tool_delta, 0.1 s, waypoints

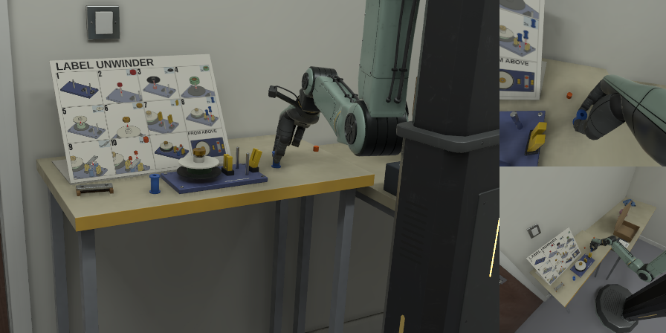R 89 488 1620, -29 96 1, 1 -1 100, 5, tips 20 38 148, 22 70 150, 8 54 76, -13 51 67. Base. Camera 1372, 1 31 95, 100 -4 0

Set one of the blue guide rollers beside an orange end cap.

R501499499500500500495t500503499i500496500m500500500r500499501 B500500501
